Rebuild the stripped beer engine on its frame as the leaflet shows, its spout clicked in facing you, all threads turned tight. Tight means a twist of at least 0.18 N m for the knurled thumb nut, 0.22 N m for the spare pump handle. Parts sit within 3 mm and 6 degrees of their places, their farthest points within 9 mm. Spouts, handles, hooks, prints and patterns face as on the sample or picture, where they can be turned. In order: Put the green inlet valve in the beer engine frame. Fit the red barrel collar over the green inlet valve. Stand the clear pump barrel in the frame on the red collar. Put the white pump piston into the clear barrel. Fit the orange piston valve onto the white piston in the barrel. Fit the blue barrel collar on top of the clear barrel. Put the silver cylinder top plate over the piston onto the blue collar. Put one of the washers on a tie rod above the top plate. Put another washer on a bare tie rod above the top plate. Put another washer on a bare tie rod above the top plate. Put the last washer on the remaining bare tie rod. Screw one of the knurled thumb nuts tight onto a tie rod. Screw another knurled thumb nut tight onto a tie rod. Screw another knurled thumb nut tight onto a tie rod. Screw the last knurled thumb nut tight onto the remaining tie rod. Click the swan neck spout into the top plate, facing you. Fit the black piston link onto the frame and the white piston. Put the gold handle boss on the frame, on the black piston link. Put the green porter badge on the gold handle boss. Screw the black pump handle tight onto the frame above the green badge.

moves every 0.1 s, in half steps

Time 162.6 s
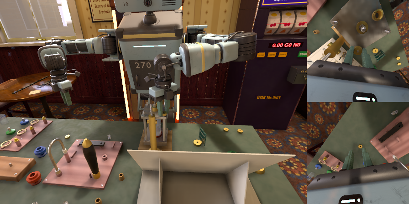C528 R385600440501600501578500438026e351540509 L509598403501600500587499549024e584533415

L502500501500604500500
L500500500500606500500
L500500500500606500500e498500499
L500500500500606500500
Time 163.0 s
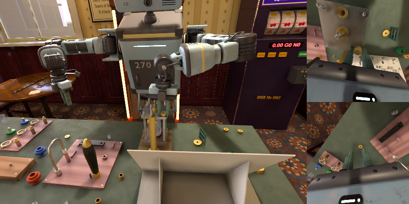C528 R385600440501600501578500438026e351540509 L509598403501600500598499481024e584533415

L500500500500606500500
L500500500500606500500
L500500500500606500500e498498499
L499500502500606500500
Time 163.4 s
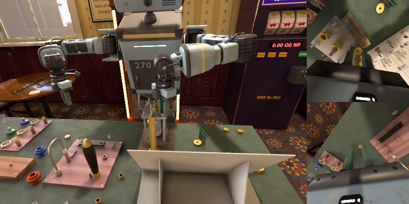C528 R385600440501600501578500438026e351540509 L509598403501600500555500416024e584534415

L499500502500606500500
L499500502500606500500
L499500502500606500500e500498500
L499498502500606500500
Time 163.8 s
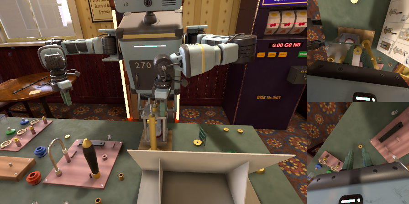C528 R385600440501600501578500438026e351540509 L509598403502600501468501405024e584535415

L499498502500606500500
L499498502500606500500e500500500
L499498502500606500500
L499498502500606500500
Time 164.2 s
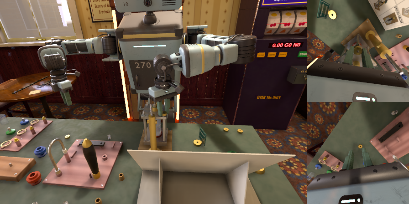C528 R385600440501600501578500438026e351540509 L509598403502600500415502448024e584535415

L499498502500606500500e502500501
L499498502499584502500
L502498501500542500500
L500498500500512500500
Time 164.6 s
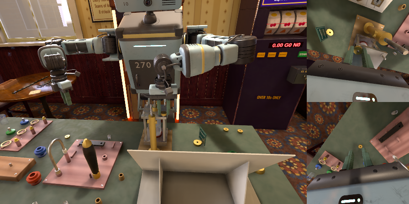C528 R385600440501600501578500438026e351540509 L509598403502600500400502503025e584536415

hold
hold
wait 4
L500498500500536500500
L500498500500564500500
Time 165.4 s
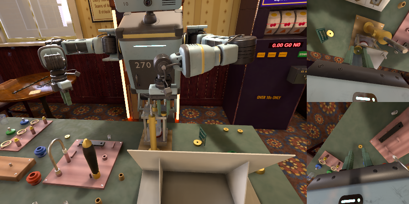C528 R385600440501600501578500438026e351540509 L509598403502600500401502514025e584536415

L500498500500548500500
hold
hold
hold
